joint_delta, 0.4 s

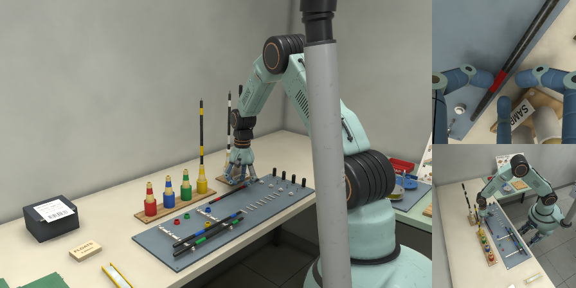R joints 20 31 99 6 40 -25, 458 -175 19, -1 0 -100, 100 2 -1, 29, tips 0 -22 133, 20 11 133, -20 12 133. Torso joints 161. Base. Camera -342 762 603, 67 -67 -33, -71 -71 1

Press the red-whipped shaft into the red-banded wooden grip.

R498520501502477498488t500504497i492496496m508495495 B500500500
